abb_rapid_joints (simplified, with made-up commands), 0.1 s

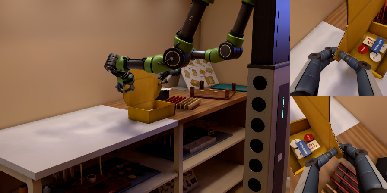R joints 7 14 76 47 -100 10, 621 -133 175, 56 49 -67, 79 -57 25, 0, tips 0 -10 143, 12 3 145, -12 7 146. L joints 12 16 73 46 -103 6, 623 170 176, 56 -49 -67, -79 -56 -25, 0, tips 0 8 144, 12 -6 145, -12 -10 146. Torso joints 793. Base. Camera -747 1604 563, 64 -74 -21, -76 -65 -1
T_ROB_R: MoveAbsJ [7.4,14.4,75.6,47.1,-99.5,9.7], v10, fine, tool0;
T_ROB_R: g_MoveTo 0.0;
T_ROB_R: Set_thumb [0.0,-10.1,143.4];
T_ROB_R: Set_index [11.5,3.5,144.9];
T_ROB_R: Set_middle [-11.5,7.0,145.8];
T_ROB_L: MoveAbsJ [11.8,16.0,73.4,46.4,-102.7,5.7], v10, fine, tool0;
T_ROB_L: g_MoveTo 0.0;
T_ROB_L: Set_thumb [0.0,7.5,143.6];
T_ROB_L: Set_index [11.5,-5.7,145.5];
T_ROB_L: Set_middle [-11.5,-9.8,145.9];
Set_torso [792.9];
Set_base [0.0,0.0,0.0];

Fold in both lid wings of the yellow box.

T_ROB_R: MoveAbsJ [7.5,13.7,76.5,47.5,-99.5,10.9], v40, fine, tool0;
T_ROB_R: g_MoveTo 0.5;
T_ROB_R: Set_thumb [0.0,13.2,129.8];
T_ROB_R: Set_index [11.5,-13.8,135.5];
T_ROB_R: Set_middle [-11.5,-13.9,134.7];
T_ROB_L: MoveAbsJ [12.0,15.5,74.1,46.8,-102.8,6.5], v30, fine, tool0;
T_ROB_L: Set_thumb [0.0,-16.9,128.8];
T_ROB_L: Set_index [11.5,14.0,134.5];
T_ROB_L: Set_middle [-11.5,10.8,136.0];
Set_base [0.0,-0.1,0.0];
